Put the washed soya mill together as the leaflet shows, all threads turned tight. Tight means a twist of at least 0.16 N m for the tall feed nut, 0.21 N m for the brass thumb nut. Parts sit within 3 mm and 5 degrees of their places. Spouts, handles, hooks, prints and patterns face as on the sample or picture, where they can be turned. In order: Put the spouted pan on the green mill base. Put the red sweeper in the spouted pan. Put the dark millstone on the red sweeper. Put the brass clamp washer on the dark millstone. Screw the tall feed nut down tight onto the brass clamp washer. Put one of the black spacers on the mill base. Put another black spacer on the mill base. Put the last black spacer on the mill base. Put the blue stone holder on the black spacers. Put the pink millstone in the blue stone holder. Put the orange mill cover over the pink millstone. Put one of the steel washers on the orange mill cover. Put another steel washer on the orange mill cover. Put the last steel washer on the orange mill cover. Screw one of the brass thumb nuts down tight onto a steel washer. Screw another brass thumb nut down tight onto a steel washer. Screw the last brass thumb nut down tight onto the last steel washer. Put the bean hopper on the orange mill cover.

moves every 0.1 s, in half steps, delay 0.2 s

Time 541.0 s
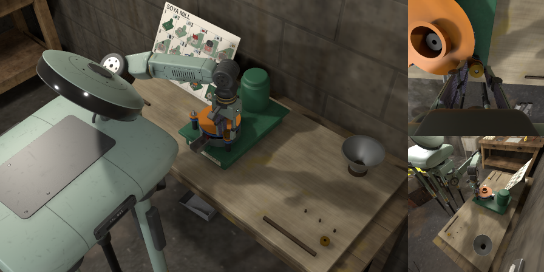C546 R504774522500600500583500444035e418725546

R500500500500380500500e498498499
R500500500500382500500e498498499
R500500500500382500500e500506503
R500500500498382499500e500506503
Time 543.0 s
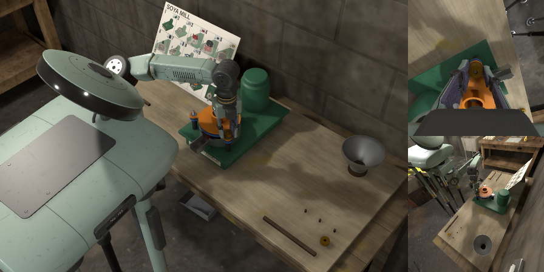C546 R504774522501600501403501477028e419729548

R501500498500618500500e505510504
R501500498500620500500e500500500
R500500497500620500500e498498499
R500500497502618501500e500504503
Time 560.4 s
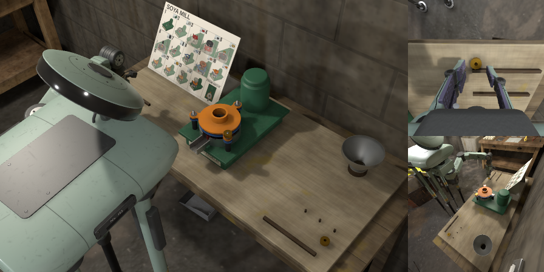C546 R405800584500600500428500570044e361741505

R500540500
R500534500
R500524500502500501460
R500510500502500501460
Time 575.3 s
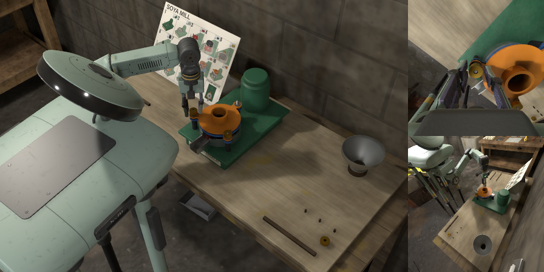C546 R475774551499600499599501512035e389726531

R500500500500380500500e498502499
R498500499500382500500e500502500
R500500500500384500500e502502501
R500500500502382501500e502500501
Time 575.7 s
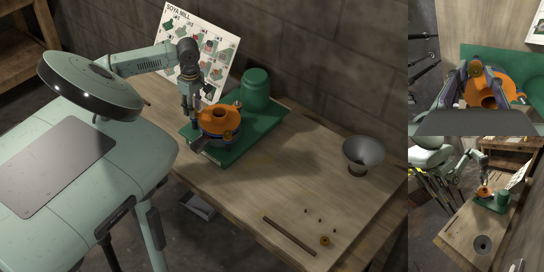C546 R475774551500600499553501585035e388726531

R500500500500384503500e499506504
R500500500500382500500e502502501
R500500500500382500500e497494495
R498500499500380500500e500498497
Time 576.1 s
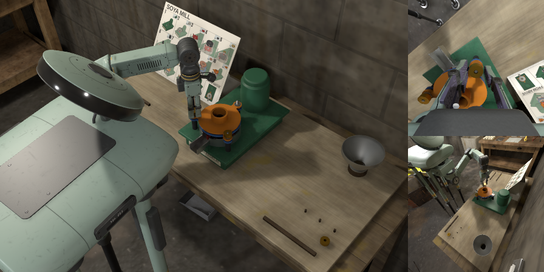C546 R475774551500600499467501594035e388726531

R498500499500382500500e500502500
R500500500500382500500e500506503
R500500500500380503500e502500501
R500500500500380503500e503500502
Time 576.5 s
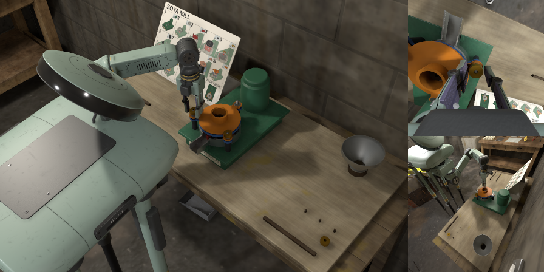C546 R475774551500600500406501533035e388726531

R500500500500384500500e500504503
R500500500500384500500e500496497
R500500500500398500465e499504502
R500500500500482500500
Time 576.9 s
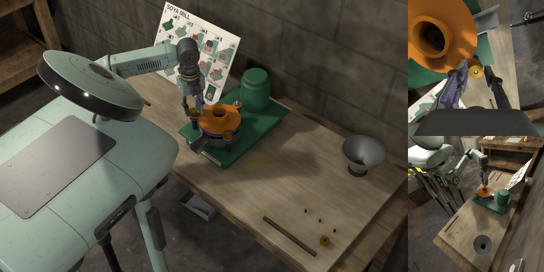C546 R475774551500600500416500446035e388726531

R500500500500568500500e505550529
R500500500500610500500
R500500500500620500500e505530517
R500500500500618500500e498498499
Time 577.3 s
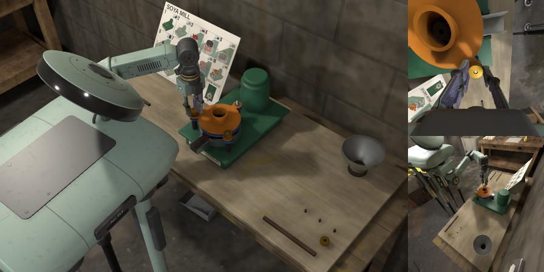C546 R475774551500600500412500452028e388731534

R502500501498618499500e498498499
R502500501498616499500e499502502
R500500500500618497500e500496497
R500502500500620497500e497500498
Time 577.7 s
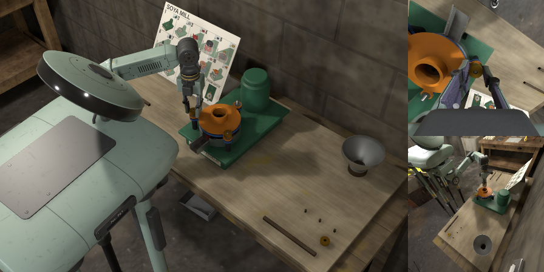C546 R475774551499600499407500538027e389735536

R501502498500620497500e497506500
R501502498498618499500e500500500
R501502498498620499500e502508504
R501502498498620499500e502508504
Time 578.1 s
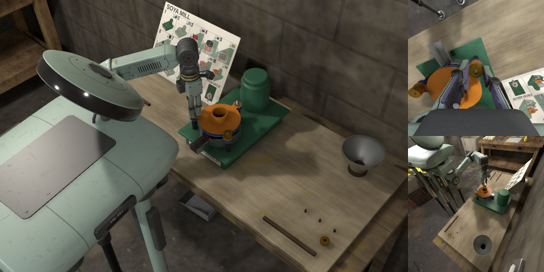C546 R475774551500600500472500596027e389735536

R501502498497618500500e498496499
R500502497497616500500e501494498
R500502497497620500500e500504503
R500502497497620500500e502500501
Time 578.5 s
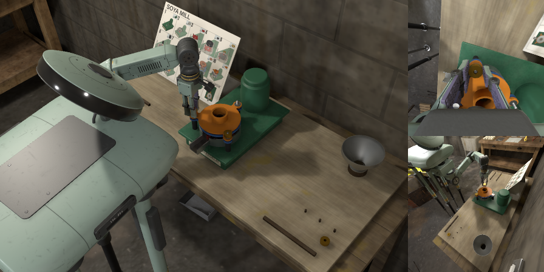C546 R475774551500600500557500582027e389735536

R500502497498620499500e500494497
R498502499500620500500e500500500
R498502499500620500500e500502500
R498502499500620500500e502504501
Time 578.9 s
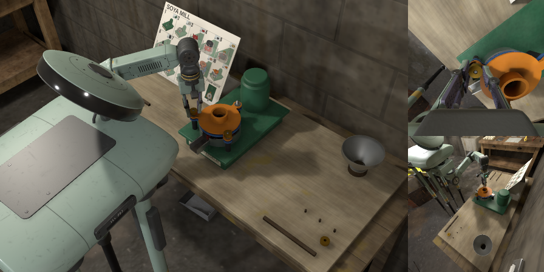C546 R475774551500600500600500506027e389734536

R498502499500616500500e502508504
R498502499498620499500
R497502500498608499500e506532515
R497502500500566500500
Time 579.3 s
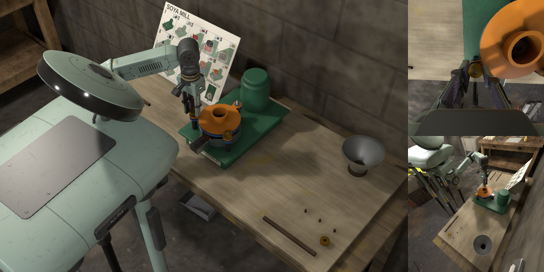C546 R475774551500600500566500425027e389735536

R497500500500524500500
hold
hold
R500500500500500500500
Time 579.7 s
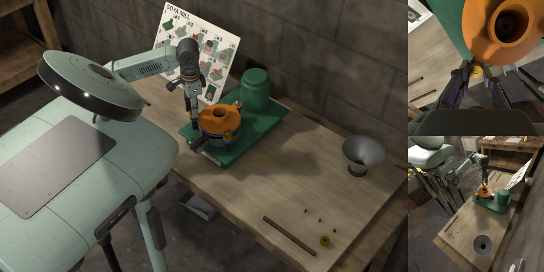C546 R475774551500600500531500405027e390740538

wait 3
R497500500499450502510
R497500500499400502508e490450474
R498500499500382500500
R500500500502380501500
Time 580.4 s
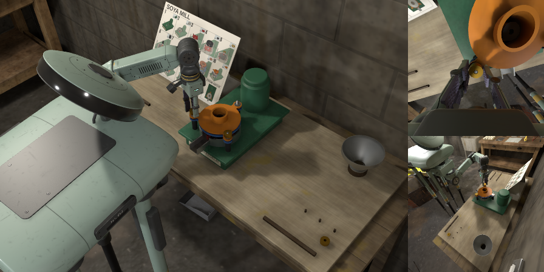C546 R475774551499600499553500415032e390738538

R500500500500382500500e499464479
R500500500500384500500e499482489
R500500500500384500500e499492494
R500500500500384500500e500502500
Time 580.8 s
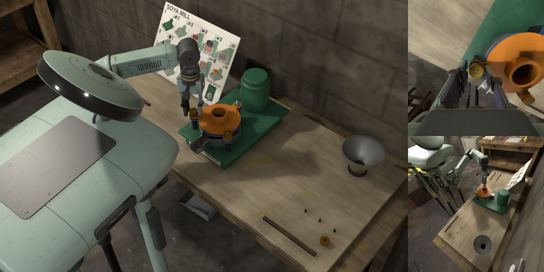C546 R475774551499600499600501490035e388727532

R499500502500384500500e499506502
R499500502500380500500e500496497
R500500500502382501500e501498498
R500500500502382501500e502502501
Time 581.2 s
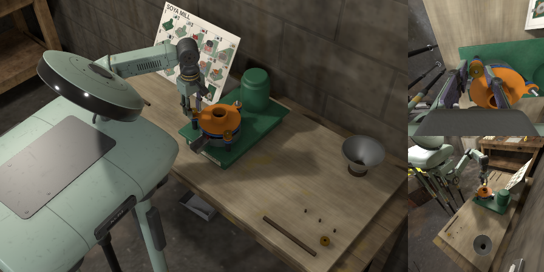C546 R475774551500600499571501571035e388727531

R500500500500382500500e500496497
R500500500500382500500e498498499
R500500500500384500500e501510506
R500500500500384500500e503508505
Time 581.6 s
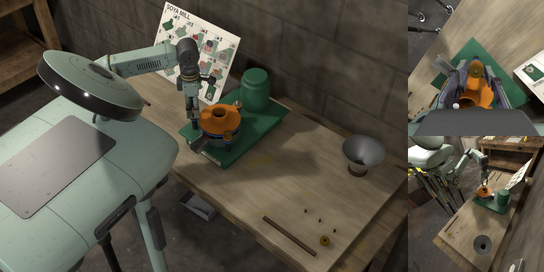C546 R475774551500600499487501599035e388726530

R500500500500382500500e502494497
R500500500500380500500e501494496
R500500500499380502500e502500501
R500500500499382502500e502498501
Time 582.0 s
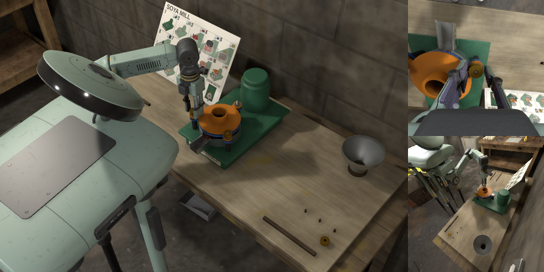C546 R475774551500600500415500553035e388726531

R500500500502384501500e500498500
R500500500502382501500e500504503
R500500500500384500500e502508504
R500500500500398500465e501498498
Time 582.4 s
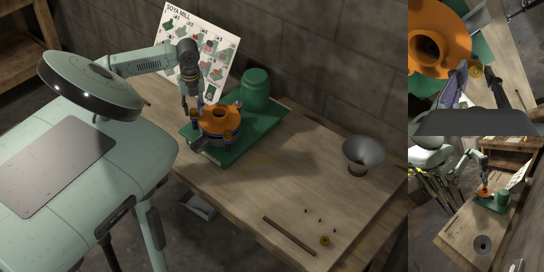C546 R475774551500600500406500467035e388726531

R500500500500480500500
R500500500500570500500
R500500500498610499500
R501500498498618499500e504536521
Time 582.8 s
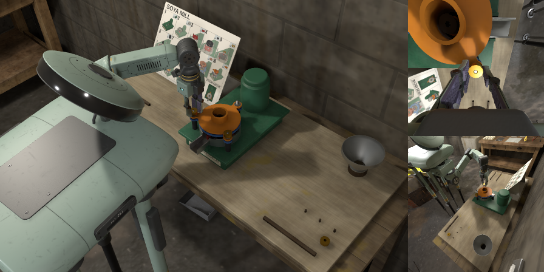C546 R475774551500600500424500435028e388727531

R501500498500618500500e501514508
R501500498500616500500e500506503
R501500498498616499500e498498499
R500500497498618499500e499504502
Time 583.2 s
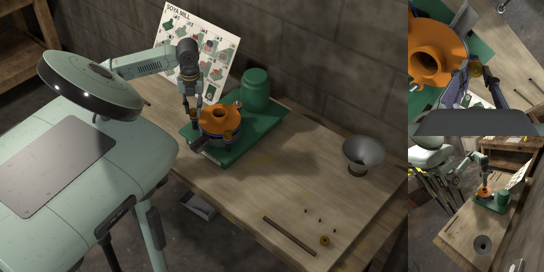C546 R475774551500600500401500517027e389735536

R500500497498620499500e500506503
R500500497498620499500e498500499
R498500499498620499500e497498498
R498500499498618499500e500502500
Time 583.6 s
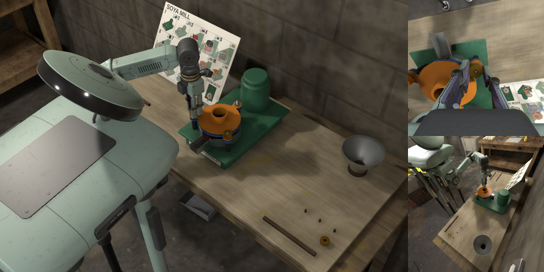C546 R475774551500600500451500587027e389735536

R498500499498616499500e498500499
R498500499498620499500e500496497
R498500499497620500500e500500500
R498500499499616502500e502500501
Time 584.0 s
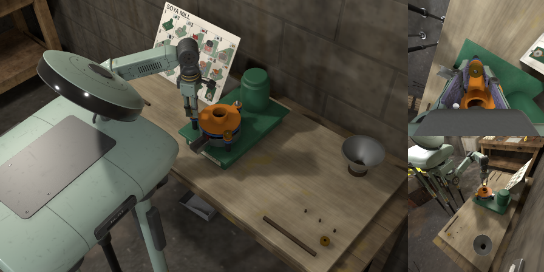C546 R475774551500600500539500592027e389735536

R497500500500618500500e502502501
R497500500500618500500e502506504
R497500500500618500500e500498500
R497500500500616500500e498492496
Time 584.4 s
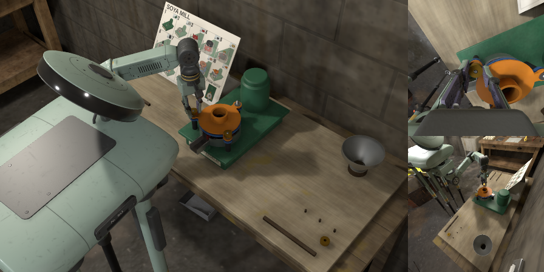C546 R475774551500600499596500527027e389735536

R499500502500618500500e501496498
R499500502500618500500e500500500
R499500502500616500500e503520510
R499500502498610499500
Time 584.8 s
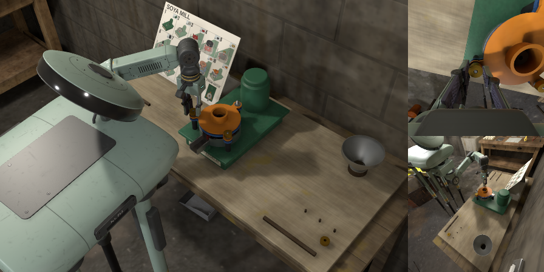C546 R475775551499600500581500442027e389735536

R499500502498568499500
R500500500500524500500
hold
hold
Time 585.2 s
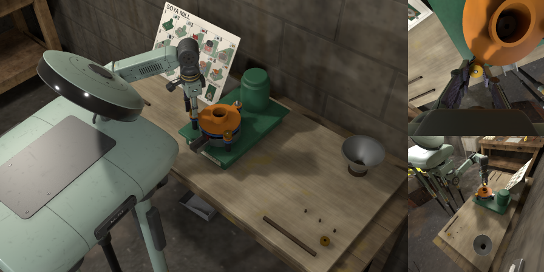C546 R475775551499600499531500405027e390741539

R500500500500450500510e494470485
R500500500500402500508
R500500500502384501500
R499500502502382501500e493438467
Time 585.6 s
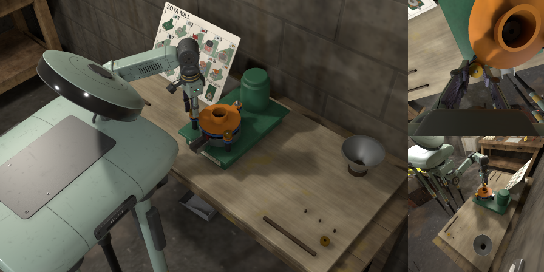C546 R475775551499600499553500415031e390739538

R500500500500384500500e495454473
R500500500500384500500e497478485
R502500501500384500500e500498497
R500500500500384500500e499504502
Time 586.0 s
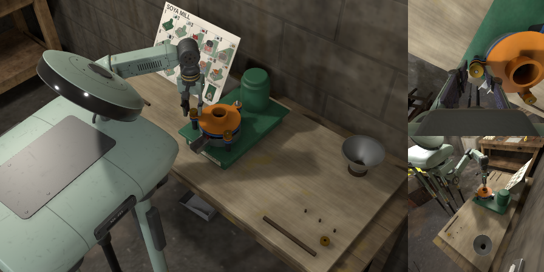C546 R475775551499600499599501488035e388727532

R500500500500384500500e497498498
R500500500502382501500e497498498
R500500500502382501500e499504502
R500500500500386500500e499510504
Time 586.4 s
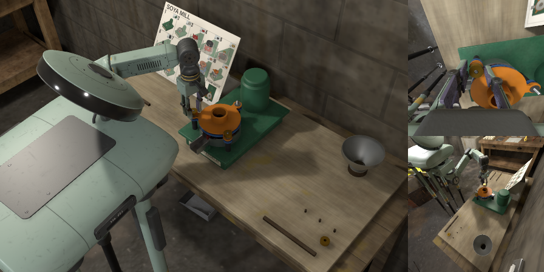C546 R475775551500600499572501570035e388726531

R500500500500384500500e499504502
R500500500500384500500e500500500
R500500500500384500500e499504502
R500500500500386500500e500502500
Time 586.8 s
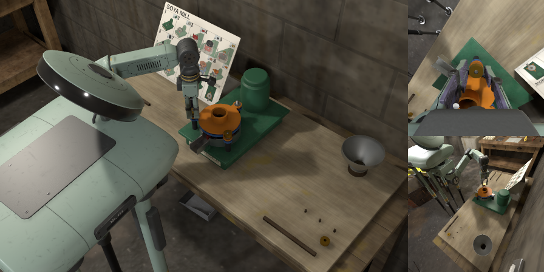C546 R475775551500600499491501600035e388727531

R500500500499384502500e501496498
R500500500499384502500e502500501
R500500500502384501500e500500500
R500500500502384501500e500496497
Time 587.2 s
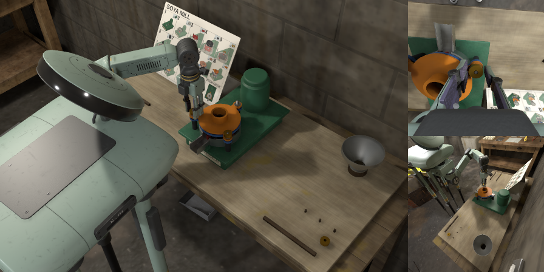C546 R475775551500600499418501557035e388727531

R500500500500384500500e500500500
R500500500500382500500e499504502
R500500500500384500500e501496498
R500500500499386502500e501496498
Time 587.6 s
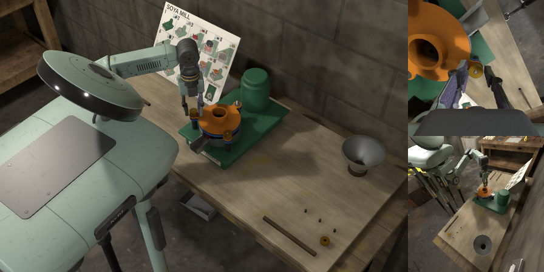C546 R475775551500600500404500472035e388727531

R500500500499382502500e503502502
R500500500502398501465e501496498
R500500500502480501500
R500500500500570500500
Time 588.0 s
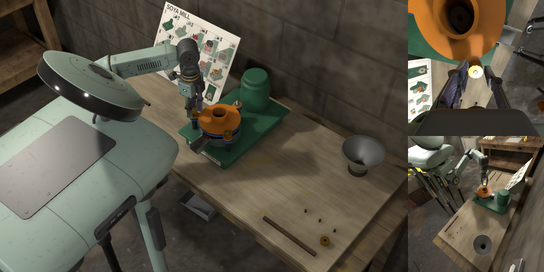C546 R475775551500600500459499409035e388727531

R502500501498608499500e504560534
R501500498498616499500e504538521
R501500498498618499500e501512506
R501500498498618499500e500506503
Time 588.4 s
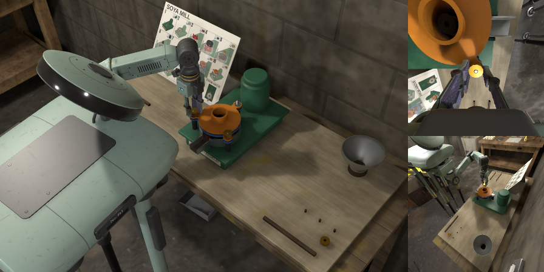C546 R475775551500600500422500438027e388733535

R500500497498620499500e499506502
R500500497498616499500e499506502
R500500497498620499500e498500499
R500500497498616499500e497492495
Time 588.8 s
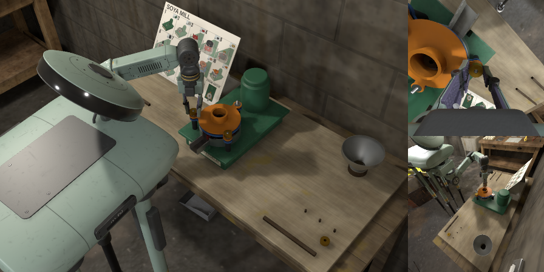C546 R475775551500600500402500522027e389735536

R498500496498618499500e499506502
R497500498498618499500e498512503
R497500498498618499500e497500498
R497500498498618499500e497500498
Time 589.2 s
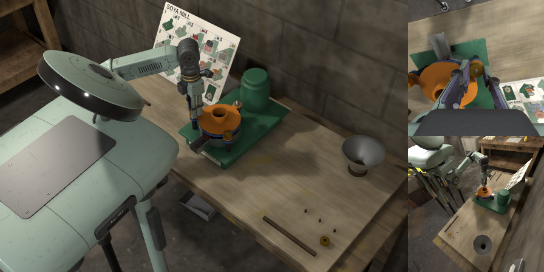C546 R475775551500600500454500589027e389735536

R496500499497620500500e500502500
R497500500497618500500e500494497
R497500500497616500500e500502503
R497500500499616502500e502504504
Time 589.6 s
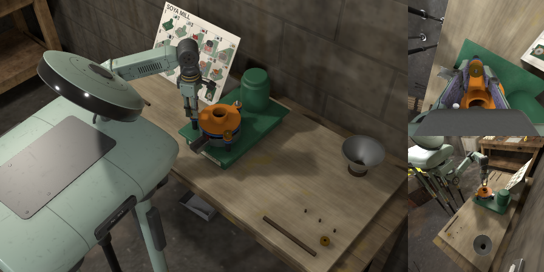C546 R475775551500600500540500592027e389735536

R497500500499616502500e501494498
R499500502499610502500e503500502
R499500502500566500500
R499500502500524500500
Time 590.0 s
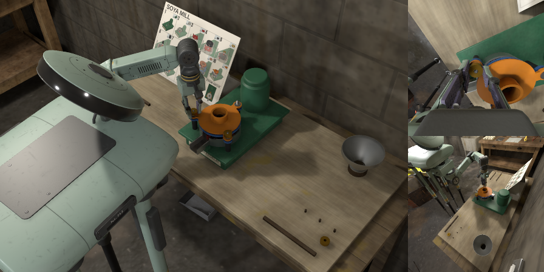C546 R475775551500600499596500528027e389735536

hold
hold
R499500502500540500500e498486493
R499500502500572500500
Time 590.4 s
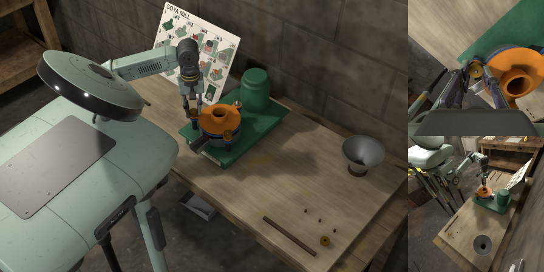C546 R475775551500600499600500509027e389736537

R499500502500550500500
R500500503500518500500
Re500494497
R500500503500502500500
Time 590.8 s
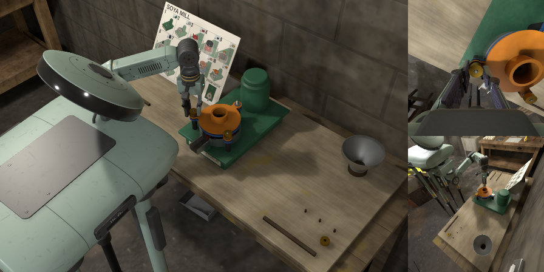C546 R475775551500600499597500475027e389737537

hold
hold
R500500503500526500500e497482490
R500500503500546500500
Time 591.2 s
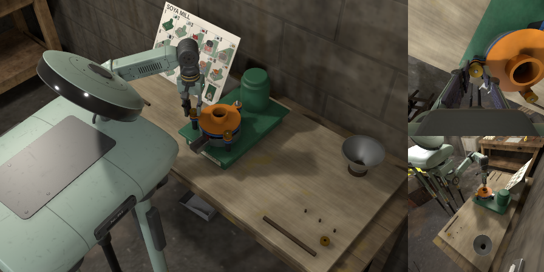C546 R475775551500600499597500474027e389736537

R500500503500534500500e500498500
hold
hold
hold
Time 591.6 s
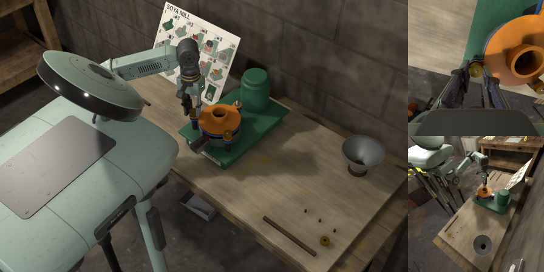C546 R475775551499600499589500454027e389735536

R500500503500518500500
R500500503500532500500
R500500503500522500500
R500500503501510498500
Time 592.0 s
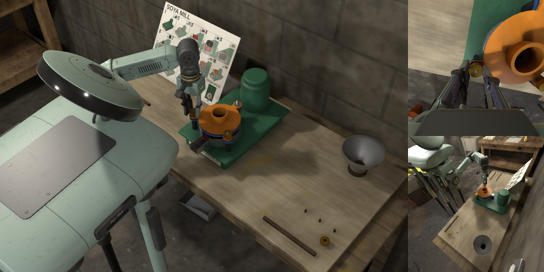C546 R475775551499600499585500447027e389735536

hold
hold
R500500500500500500500
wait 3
R500500500500500500510
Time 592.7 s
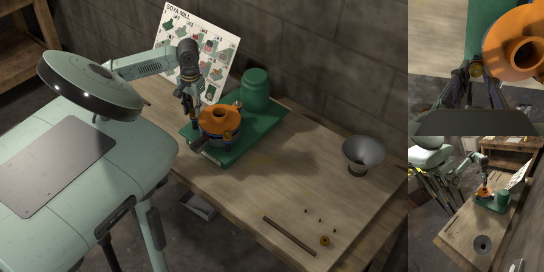C546 R475775551499600499581500442027e389737537

R500500500500500500509
hold
hold
hold
hold
